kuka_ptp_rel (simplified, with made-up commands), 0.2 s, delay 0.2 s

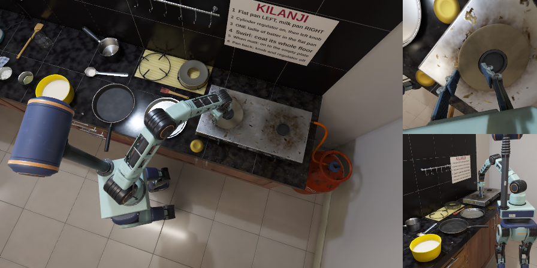R joints -38 48 -12 78 12 54 83, 548 306 937, 2 2 -100, 87 50 3, 61. Torso joints 394. Base. Camera 353 -150 2244, 6 28 -96, 98 -20 0

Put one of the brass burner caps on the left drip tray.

PTP_REL {A1 -0.30, A2 -1.98, A3 -0.45, A4 0.11, A5 -0.26, A6 1.86, A7 0.65}
GRIP(101.3)
